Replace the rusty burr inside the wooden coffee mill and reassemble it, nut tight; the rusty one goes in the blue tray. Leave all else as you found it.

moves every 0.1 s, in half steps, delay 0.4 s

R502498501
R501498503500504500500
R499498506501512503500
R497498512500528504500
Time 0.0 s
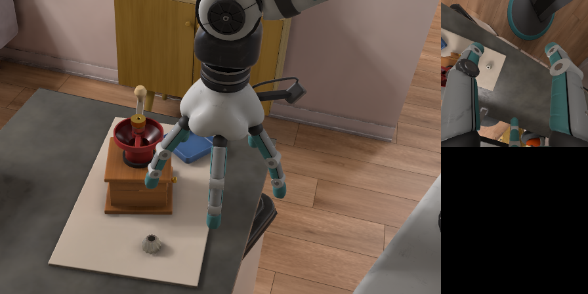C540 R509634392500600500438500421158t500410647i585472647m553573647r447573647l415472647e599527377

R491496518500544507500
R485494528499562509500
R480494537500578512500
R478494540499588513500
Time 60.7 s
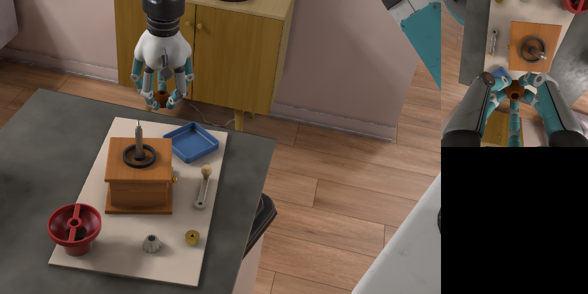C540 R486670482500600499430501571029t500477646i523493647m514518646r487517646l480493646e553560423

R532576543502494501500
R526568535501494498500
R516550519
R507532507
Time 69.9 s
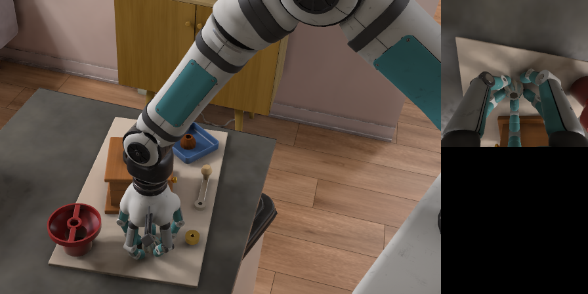C540 R482712425499600499438500578033t500476648i527490649m515519647r485521648l476493648e536565404

R504480500t500519490i476508486m485481486r514479486l524508486
R502450501i480507488
R502426504500504500500
R503408511500514500500i481506489m485482487
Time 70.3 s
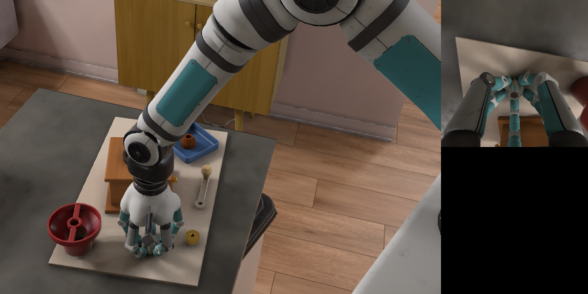C540 R483712425500600499438500578031t500477647i522493646m514518647r486520647l478493647e536565404

R498398518500522500500
R494396529500528500500
R493400538500532500500
R490406550500534500500
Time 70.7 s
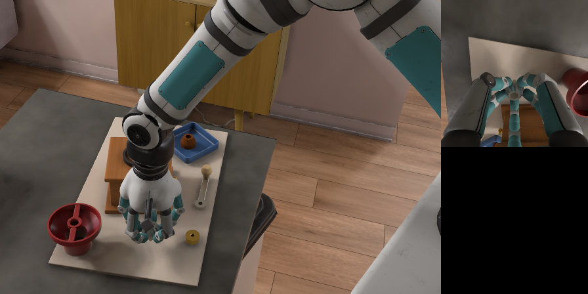C540 R482696427500600500443500582030t500478647i521493646m514518646r486519647l478493646e543557402

R489412559500534500500
R486422572500534500500m484482486l522508487
R484432579500532500500
R484446584500528500500
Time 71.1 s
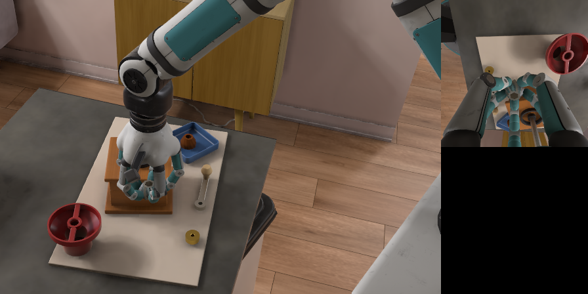C540 R480678434499600500461500592030t500478647i521493646m514518646r486519647l478493646e551549401

R482460583500524500500
R485482570500516500500
R491498553500510500500
R498510529
